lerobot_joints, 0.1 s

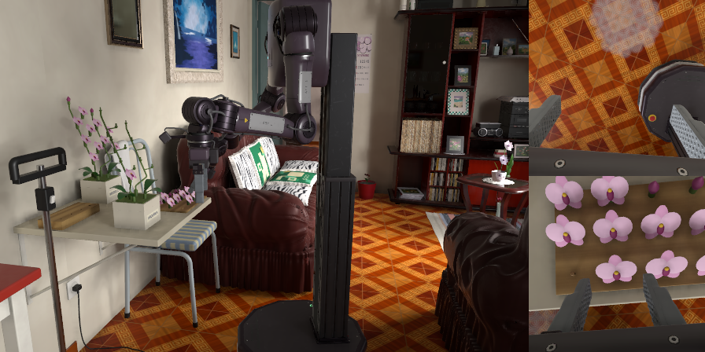R joints 1 37 -49 88 7 -50 68, 435 -232 83, 48 -14 -86, -28 -96 0, 51. L joints -5 -3 37 110 3 -105 -40, 342 439 253, 0 0 -100, 0 -100 0, 110. Torso joints 911. Base. Camera 246 1493 542, -6 -97 -23, -100 6 0
{"right_j1.pos": 1.1, "right_j2.pos": 37.4, "right_j3.pos": -49.2, "right_j4.pos": 88.4, "right_j5.pos": 7.1, "right_j6.pos": -49.6, "right_j7.pos": 67.6, "right_grip.pos": 47, "left_j1.pos": -4.8, "left_j2.pos": -2.8, "left_j3.pos": 37.2, "left_j4.pos": 110.0, "left_j5.pos": 2.9, "left_j6.pos": -104.5, "left_j7.pos": -40.2, "left_grip.pos": 100, "t1.pos": 911.4, "forward.pos": 0.0, "left.pos": 0.0, "turn_left.pos": 0.0}

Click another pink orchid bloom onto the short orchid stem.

{"right_j1.pos": 1.4, "right_j2.pos": 37.1, "right_j3.pos": -49.0, "right_j4.pos": 87.7, "right_j5.pos": 6.7, "right_j6.pos": -49.3, "right_j7.pos": 67.6, "right_grip.pos": 47, "left_j1.pos": -4.8, "left_j2.pos": -2.8, "left_j3.pos": 37.2, "left_j4.pos": 110.0, "left_j5.pos": 2.9, "left_j6.pos": -104.5, "left_j7.pos": -40.1, "left_grip.pos": 100, "t1.pos": 911.4, "forward.pos": 0.0, "left.pos": 0.0, "turn_left.pos": 0.0}
